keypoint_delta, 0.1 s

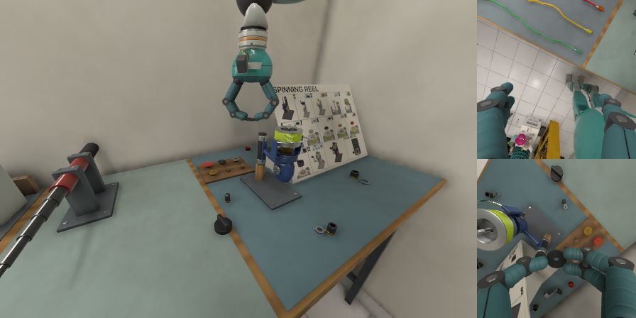R 28 86 403, -1 100 1, -96 -1 27, 19, tips 0 -20 130, 12 17 130, -12 16 130. L -369 -65 -211, 0 100 1, 62 0 78, 126, tips 0 75 145, 12 -74 147, -12 -74 147. Base. Head -46 26. Camera 272, 0 43 90, 100 0 0

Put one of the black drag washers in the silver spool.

R538488468485500500514500497t500504498i500498499m500498499 L500500500500500500500500500
